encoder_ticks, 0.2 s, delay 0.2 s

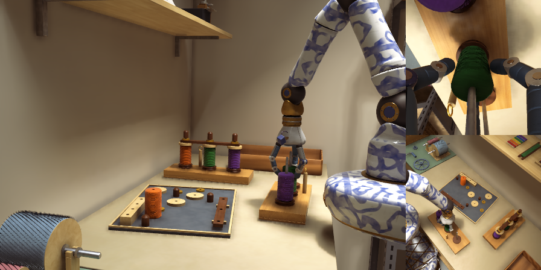R joints 38 21 5 132 -5 27 15, 334 -185 891, -1 0 -100, 71 -70 0, 50, tips 0 -34 147, 28 16 146, -28 16 147. Torso joints 552. Base. Camera 258 1121 1189, 27 -95 -14, -96 -27 2
2481,2283,2104,3554,1994,2360,2224,50,0,-34,147,28,16,146,-28,16,147,552,0,0,2048

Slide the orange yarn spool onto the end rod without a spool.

2482,2272,2105,3553,1997,2371,2221,60,0,-38,146,32,19,146,-34,19,147,552,0,0,2048
